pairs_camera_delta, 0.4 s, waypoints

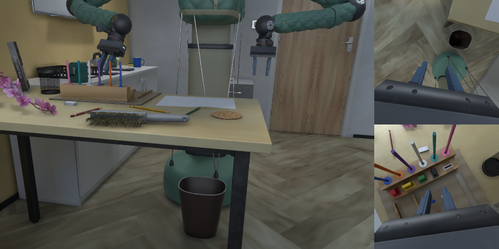R -346 -231 1158, -32 93 -15, -89 -24 38, 26. L 342 -239 1300, -3 96 28, -98 -7 16, 46. Base. Camera 958, 2 -96 -27

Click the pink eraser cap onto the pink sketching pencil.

R: position x=-13 y=+13 z=+60 rotation rx=+20.8 ry=-6.4 rz=-13.4 | base forward=+0 left=+0 turn_left=-0.1
